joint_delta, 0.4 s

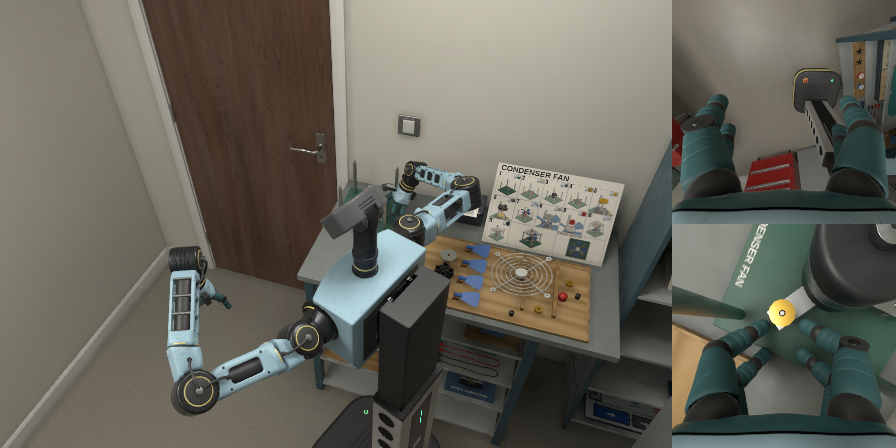R joints 88 103 -108 85 -62 62 -165, 361 -563 38, 28 30 -91, 72 -69 0, 28, tips 18 -22 131, 19 23 131, -19 22 131, -19 -22 131. L joints 127 80 -93 121 -65 115 -43, 339 321 314, 0 0 -100, 0 -100 0, 112, tips 19 66 131, 19 -66 131, -19 -66 131, -19 66 131. Torso joints 731. Base. Camera -515 737 1457, 49 -54 -69, -77 -64 -4

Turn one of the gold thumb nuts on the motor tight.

R497494503508495494514501t500499500i500500500m500500500r500500500 Lr500500500 B500500500
